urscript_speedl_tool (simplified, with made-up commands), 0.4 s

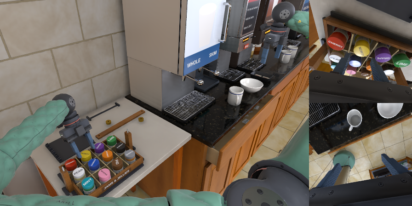R 559 389 1012, 0 100 0, 82 0 58, 110. L -295 634 650, 31 91 -26, 63 0 78, 56. Base. Camera 717, -1 53 85, 100 2 0

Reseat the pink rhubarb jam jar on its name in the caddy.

right: speedl(in_tool([-0.003, -0.002, -0.002, 0.00, 0.00, 0.00]), a=5)
right: rq_move(0)
left: speedl(in_tool([-0.096, -0.014, 0.038, -0.40, 0.34, -1.13]), a=5)
left: rq_move(125)
set_base([0.000, 0.000, 0.000])
